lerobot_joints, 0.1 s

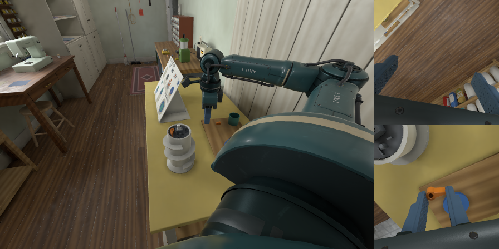R joints 57 97 -54 110 -86 92 -22, 335 -481 1003, 0 0 -100, 60 -80 0, 27. L joints 156 8 -130 64 -24 105 -140, 408 81 1344, 0 0 -100, 0 100 0, 110. Torso joints 403. Base. Head -50 38. Camera 85 -66 1344, 51 -60 -62, -76 -64 0
{"right_j1.pos": 56.7, "right_j2.pos": 96.6, "right_j3.pos": -53.5, "right_j4.pos": 110.3, "right_j5.pos": -85.5, "right_j6.pos": 91.8, "right_j7.pos": -21.7, "right_grip.pos": 25, "left_j1.pos": 156.5, "left_j2.pos": 8.2, "left_j3.pos": -129.8, "left_j4.pos": 64.0, "left_j5.pos": -23.8, "left_j6.pos": 105.0, "left_j7.pos": -139.9, "left_grip.pos": 100, "t1.pos": 403.2, "forward.pos": 0.0, "left.pos": 0.0, "turn_left.pos": 0.0, "pan.pos": -49.9, "tilt.pos": 38.0}

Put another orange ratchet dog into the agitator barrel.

{"right_j1.pos": 59.3, "right_j2.pos": 88.7, "right_j3.pos": -48.3, "right_j4.pos": 112.3, "right_j5.pos": -86.6, "right_j6.pos": 100.2, "right_j7.pos": -16.5, "right_grip.pos": 21, "left_j1.pos": 156.5, "left_j2.pos": 8.2, "left_j3.pos": -129.8, "left_j4.pos": 63.9, "left_j5.pos": -23.8, "left_j6.pos": 105.0, "left_j7.pos": -139.9, "left_grip.pos": 100, "t1.pos": 403.2, "forward.pos": -0.1, "left.pos": 0.0, "turn_left.pos": 0.0, "pan.pos": -49.8, "tilt.pos": 38.0}
